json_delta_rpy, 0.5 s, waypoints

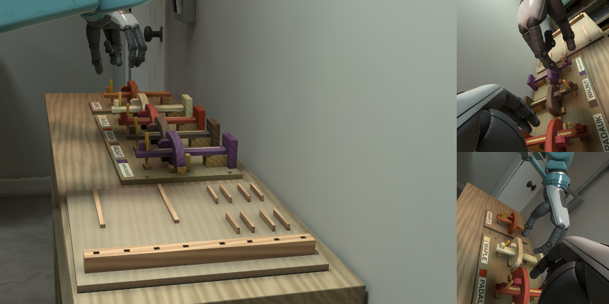R 397 134 192, 8 12 -99, 55 82 15, 32, tips 15 14 124, 15 79 125, 7 43 74. L 459 267 176, 5 -8 -100, -47 88 -10, 40, tips 15 -20 125, 21 -75 126, 4 -75 125. Base. Camera 232 -1303 424, 29 92 -28, 96 -29 4

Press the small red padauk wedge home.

{"right": {"position": {"x": -2.0, "y": -2.4, "z": 2.0}, "rotation": {"roll": -0.4, "pitch": 0.3, "yaw": -1.0}, "thumb": {"thumb_x": 0.1, "thumb_y": -0.5, "thumb_z": 0.0}, "index": {"index_x": 0.0, "index_y": 0.1, "index_z": 0.0}, "middle": {"middle_x": 0.0, "middle_y": 0.0, "middle_z": -0.3}}, "left": {"position": {"x": -63.1, "y": 29.2, "z": 17.1}, "rotation": {"roll": -2.3, "pitch": -1.0, "yaw": 6.4}, "grip": 0.52, "thumb": {"thumb_x": -0.5, "thumb_y": 5.1, "thumb_z": -0.1}, "index": {"index_x": 0.0, "index_y": -4.6, "index_z": -0.1}, "middle": {"middle_x": 0.0, "middle_y": -4.6, "middle_z": -0.1}}, "base": {"forward": 0.0, "left": -0.1, "turn_left": 0.0}}
